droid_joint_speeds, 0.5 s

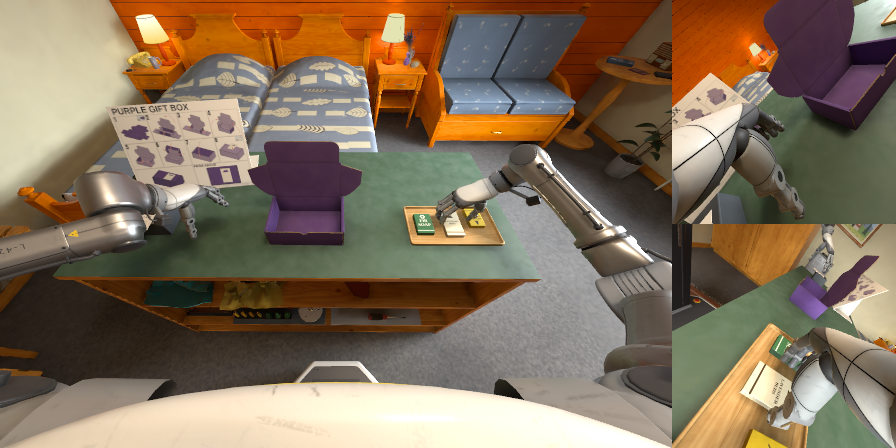R joints 29 56 -19 90 96 -87 -69, 607 -393 49, -1 0 -100, 0 100 0, 74, tips 11 6 134, 24 96 135, 6 96 135, -11 96 131. L joints 19 87 -40 133 42 -43 47, 549 355 129, 4 -2 -100, -93 35 -5, 104, tips 9 10 133, 25 -113 135, 6 -112 135, -11 -113 131. Torso joints 794. Base. Head 0 52. Camera 159 -1 626, 60 0 -80, 0 -100 0

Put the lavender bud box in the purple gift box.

[-0.03, -0.05, -0.02, -0.05, -0.05, 0.05, -0.06, 0.29, 0.000, 0.000, 0.000, 0.000, 0.000, 0.000, 0.000, 0.000, 0.000, 0.000, 0.000, 0.000, 0.00, 0.00, 0.00, 0.00, 0.00, 0.00, 0.00, 0.00, 0.000, 0.000, 0.000, 0.000, 0.000, 0.000, 0.000, 0.000, 0.000, 0.000, 0.000, 0.000, 0.000, 0.000, 0.000, 0.000, 0.00, 0.00]
